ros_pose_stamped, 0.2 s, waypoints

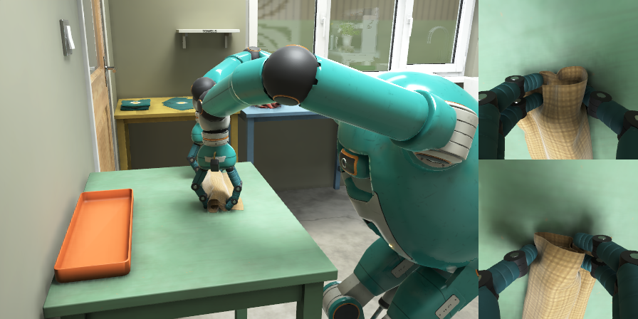R 473 -256 818, -3 -1 -100, -98 -21 3, 38, tips 0 -31 146, 12 23 147, -12 24 147. L 482 -21 818, -3 0 -100, 97 -26 -3, 36, tips 0 30 146, 12 -23 147, -12 -23 147. Base. Camera 623 912 1220, -19 -93 -30, -98 20 0
right_pose: {position: {x: 0.4731, y: -0.2561, z: 0.8181}, orientation: {x: 0.777, y: -0.630, z: -0.009, w: 0.014}}
right_gripper: {position: 0.0375}
right_thumb: {thumb_x: 0.0000, thumb_y: -0.0309, thumb_z: 0.1461}
right_index: {index_x: 0.0115, index_y: 0.0235, index_z: 0.1467}
right_middle: {middle_x: -0.0115, middle_y: 0.0239, middle_z: 0.1469}
left_pose: {position: {x: 0.4816, y: -0.0205, z: 0.8176}, orientation: {x: -0.792, y: -0.610, z: 0.012, w: 0.011}}
left_gripper: {position: 0.0357}
left_thumb: {thumb_x: 0.0000, thumb_y: 0.0296, thumb_z: 0.1456}
left_index: {index_x: 0.0115, index_y: -0.0234, index_z: 0.1468}
left_middle: {middle_x: -0.0115, middle_y: -0.0231, middle_z: 0.1469}
base: {forward: 0.0000, left: 0.0000, turn_left: 0.000}

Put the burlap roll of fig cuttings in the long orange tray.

right_pose: {position: {x: 0.4725, y: -0.2564, z: 0.8166}, orientation: {x: 0.777, y: -0.630, z: -0.011, w: 0.016}}
right_gripper: {position: 0.0274}
right_thumb: {thumb_x: 0.0000, thumb_y: -0.0249, thumb_z: 0.1461}
right_index: {index_x: 0.0115, index_y: 0.0185, index_z: 0.1467}
right_middle: {middle_x: -0.0115, middle_y: 0.0179, middle_z: 0.1469}
left_pose: {position: {x: 0.4815, y: -0.0205, z: 0.8166}, orientation: {x: -0.792, y: -0.610, z: 0.013, w: 0.012}}
left_gripper: {position: 0.0261}
left_thumb: {thumb_x: 0.0000, thumb_y: 0.0246, thumb_z: 0.1456}
left_index: {index_x: 0.0115, index_y: -0.0174, index_z: 0.1468}
left_middle: {middle_x: -0.0115, middle_y: -0.0171, middle_z: 0.1469}
